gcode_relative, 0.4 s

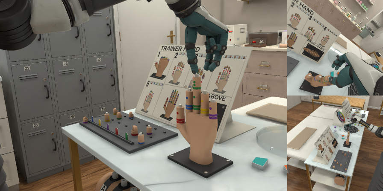R 536 -544 240, -1 0 -100, 99 -13 -1, 28, tips 15 23 125, 24 67 126, 6 66 125, -10 40 66, -21 39 60. Base. Camera 44 -962 331, 58 78 -24, 79 -61 -5

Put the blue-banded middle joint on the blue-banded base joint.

G91 G1 X-23.0 Y51.0 Z-14.5 A-0.1 B-0.1 C-14.4 S24.7
M100 (thumb) 0.0 4.8 -1.1
